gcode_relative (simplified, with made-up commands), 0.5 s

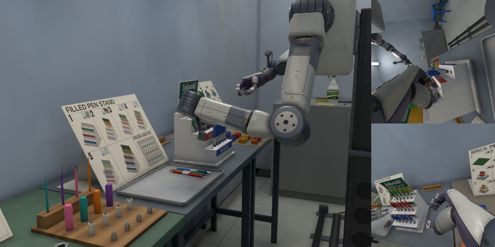R 389 -250 1072, 5 82 -57, 99 -11 -8, 30, tips 15 24 124, 24 69 126, 7 69 125, -10 40 66, -22 39 60. L 446 139 967, 61 -58 -55, 66 75 -5, 7, tips 15 -31 124, 15 -62 125, 7 -44 74, -9 -41 66, -21 -39 60. Base. Camera -65 1373 1221, 41 -89 -17, -91 -42 -1

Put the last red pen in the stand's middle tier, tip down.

T1 G91 G1 X0.0 Y0.0 Z0.0 A0.0 B0.0 C0.0 S31.0
T2 G91 G1 X-6.0 Y97.8 Z-78.0 A3.0 B-0.4 C31.6 S7.5
